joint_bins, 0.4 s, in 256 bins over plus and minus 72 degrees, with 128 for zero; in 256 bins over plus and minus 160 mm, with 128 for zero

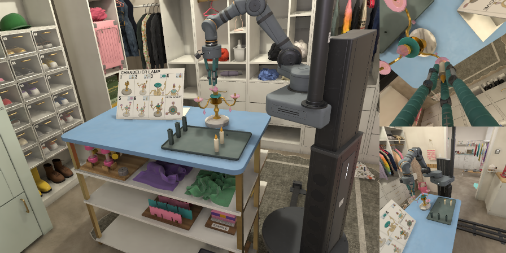R joints 32 -59 26 90 -21 74 67, 538 92 196, 1 0 -100, 87 49 1, 18. Torso joints 796. Base. Camera -483 1107 599, 71 -57 -41, -65 -75 -9

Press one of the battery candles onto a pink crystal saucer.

128 128 128 128 128 128 128 66 129 128 128 128
